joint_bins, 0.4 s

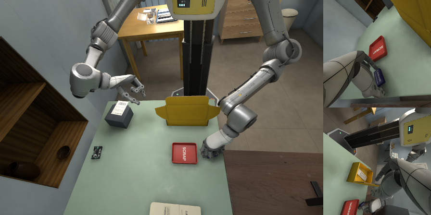R joints 58 34 -44 51 -69 101 24, 651 -109 252, 15 62 -77, -97 24 0, 15, tips 15 28 135, 17 72 136, 7 47 81, -11 43 71. L joints 33 36 -45 79 51 -41 -25, 714 233 16, 21 12 -97, -57 82 -2, 43, tips 12 -10 134, 16 -92 135, 7 -47 80, -11 -43 71. Torso joints 848. Base. Camera 988 182 715, -53 -31 -79, -33 93 -14

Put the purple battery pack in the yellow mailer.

128 128 128 128 128 128 128 38 128 128 128 128 128 128 128 128 128 128 128 128 128 128 128 127 128 128 128 87 129 124 128 128 132 128 128 128 128 128 128 128 128 128 128 128
